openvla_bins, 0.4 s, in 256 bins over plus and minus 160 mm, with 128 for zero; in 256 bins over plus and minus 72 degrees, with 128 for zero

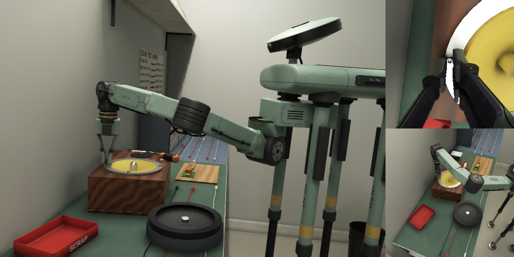R -312 110 1179, -8 98 16, 98 5 18, 7. Base. Camera 462, 7 -99 -15

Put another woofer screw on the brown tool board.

131 128 130 134 43 115 11 128 128 128
